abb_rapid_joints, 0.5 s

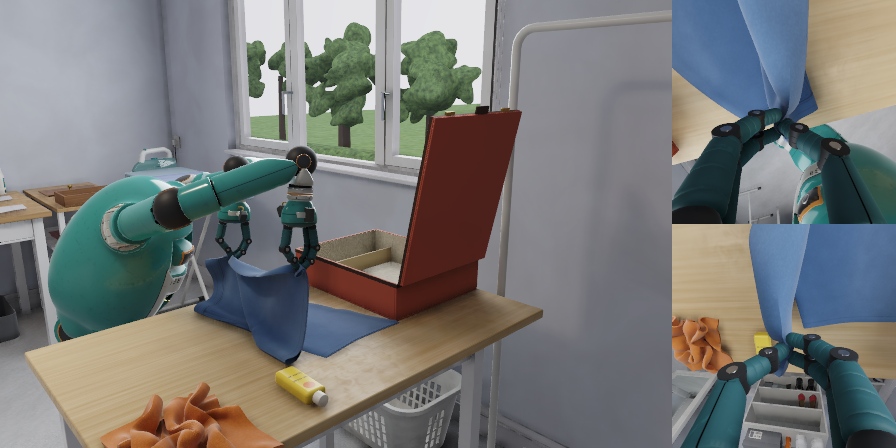R joints 130 76 -77 66 -87 113 151, 585 -412 221, -4 -16 -99, 68 72 -14, 0, tips 0 -2 144, 12 10 146, -12 11 145. L joints 135 19 -65 85 -73 94 -50, 361 -172 168, -9 -10 -99, -85 -50 13, 0, tips 0 2 144, 12 -10 147, -12 -10 145. Torso joints 333. Base. Camera 796 -1610 624, -10 96 -25, 100 10 -1
T_ROB_R: MoveAbsJ [130.1,76.5,-77.2,66.1,-87.1,112.9,150.9], vmax, fine, tool0;
T_ROB_R: g_MoveTo 0.0;
T_ROB_R: Set_thumb [0.0,-2.4,144.1];
T_ROB_R: Set_index [11.5,10.0,145.8];
T_ROB_R: Set_middle [-11.5,10.5,145.4];
T_ROB_L: MoveAbsJ [135.4,18.6,-65.4,85.3,-72.7,94.1,-50.1], vmax, fine, tool0;
T_ROB_L: g_MoveTo 0.0;
T_ROB_L: Set_thumb [0.0,2.3,144.4];
T_ROB_L: Set_index [11.5,-10.0,146.9];
T_ROB_L: Set_middle [-11.5,-10.5,145.0];
Set_torso [333.4];
Set_base [0.0,0.0,0.0];

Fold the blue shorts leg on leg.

T_ROB_R: MoveAbsJ [129.3,81.1,-76.6,70.4,-86.5,113.1,150.7], vmax, fine, tool0;
T_ROB_R: Set_thumb [0.0,21.6,127.8];
T_ROB_R: Set_index [11.5,-11.0,135.6];
T_ROB_R: Set_middle [-11.5,-8.6,136.0];
T_ROB_L: MoveAbsJ [136.8,15.3,-65.4,83.9,-72.6,93.4,-47.9], vmax, fine, tool0;
T_ROB_L: Set_thumb [0.0,-22.4,127.9];
T_ROB_L: Set_index [11.5,14.2,135.3];
T_ROB_L: Set_middle [-11.5,6.8,136.7];
Set_base [18.2,19.5,0.0];
